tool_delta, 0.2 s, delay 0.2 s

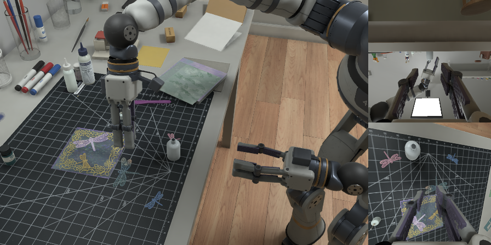R -128 579 593, -1 94 -34, -25 -33 -91, 30. L 128 608 553, -97 0 26, -26 0 -97, 52. Camera 648, 0 67 74, 100 0 0

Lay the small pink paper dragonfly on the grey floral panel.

R522477490509509468500 L500500500
